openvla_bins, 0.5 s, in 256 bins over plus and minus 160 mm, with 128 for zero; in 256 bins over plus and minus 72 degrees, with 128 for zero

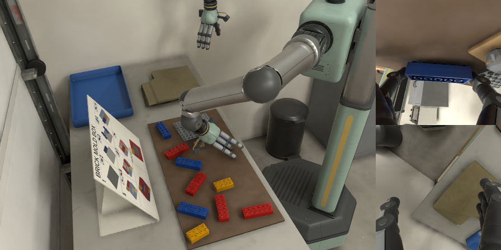R 108 -405 1592, 6 77 64, -52 57 -64, 126, tips 0 -75 145, 23 74 147, 0 74 147, -23 74 147. L 124 61 1348, 48 33 81, -69 -43 58, 95, tips 0 58 145, 23 -102 129, 0 -55 147, -23 -101 130. Base. Camera 938, -6 -77 -64

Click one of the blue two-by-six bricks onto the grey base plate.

128 128 128 128 128 128 255 128 128 128 128 128 128 128 128 128 128 128 128 129 124 122 126 127 129 150 128 106 127 128 133 132 128 166 120 128 133 132 128 128 128
